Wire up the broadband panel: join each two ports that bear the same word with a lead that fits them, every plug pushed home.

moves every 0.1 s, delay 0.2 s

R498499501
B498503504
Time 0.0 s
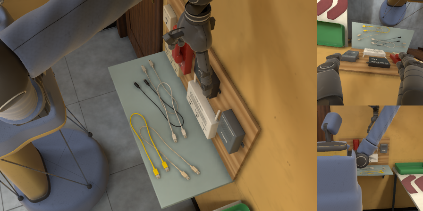C557 R523686405500600500459500591152t500408677i515590678m485590678e432609341

B491509513
B482518525
B473527537
B465534548
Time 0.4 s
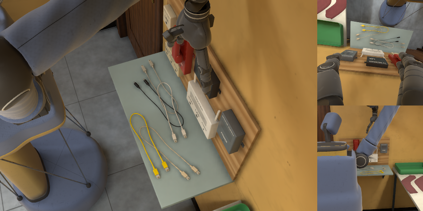C557 R522687410499600500456499590152t500408677i515590678m485590678e432609342

B459540556
B455544562
B452545565
R500499499 B452545565
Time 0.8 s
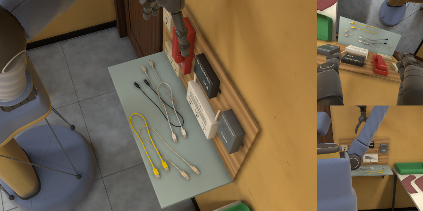C557 R504686442500600500444500583152t500408677i515590678m485590678e427609360

B455543562
B459540556
B465534548
B473527537
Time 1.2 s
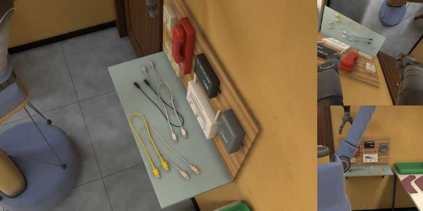C557 R478686477500600500430500571152t500408677i515590678m485590678e417609382

B482518525
B491509512
hold
hold
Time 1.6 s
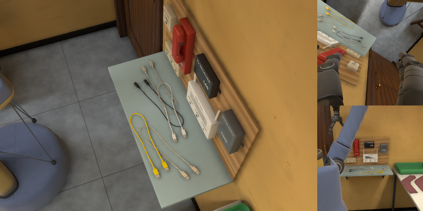C557 R462686493500600500423500564152t500408677i515590678m485590678e409609395

hold
hold
hold
hold
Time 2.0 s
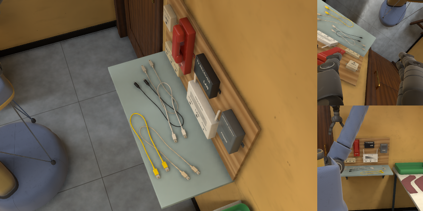C557 R462687493499600500423500564152t500408677i515590678m485590678e408609396

hold
hold
hold
hold
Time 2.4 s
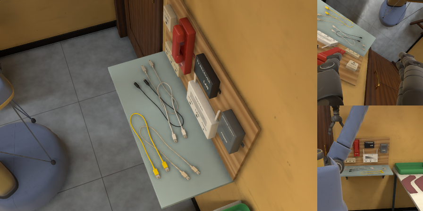C557 R462686493500600500423500564152t500408677i515590678m485590678e408609396

hold
hold
hold
hold
hold
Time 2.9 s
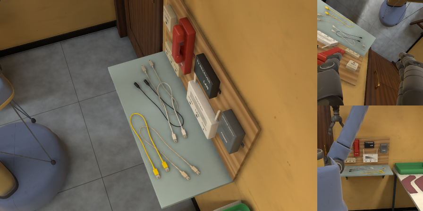C557 R462686493500600500423500564152t500408677i515590678m485590678e408609396

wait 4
R499510497501501500500t500507500i500494500m500494500e503504492
R499523493501502500500t500512500i500488500m500488500e505509484
R499536490502504500500t500511500i500489500m500489500e517519474
R500545489503506500500t500509499i500490499m500490499
R501549490504507500500t500507499i500489499m500489499
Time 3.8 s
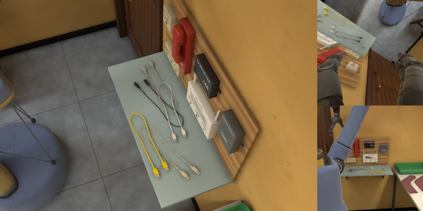C557 R462691492499600500424499565146t500415677i515584679m485584679e408610393

R500550491504508500500t500506500i500489500m500489500
R499549492504508499500t500506500i500488500m500488500
R499549492504509499500t500507500i500487500m500487500e521534471
R500549492505509499500t500508500i500488500m500488500e513529474
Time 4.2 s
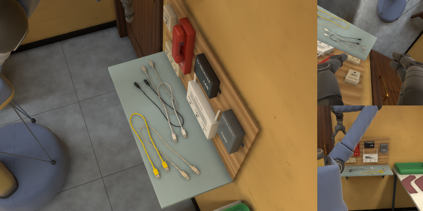C557 R463712488499600505431496572121t500426676i515569678m485569678e421623380

R501549492505510499500t500508500i500489500m500489500e516532474
R501549493505510499500t500508500i500495500m500495500
R503550494505510499500t500509500i500495500m500495500
R503550494505509499500t500510500
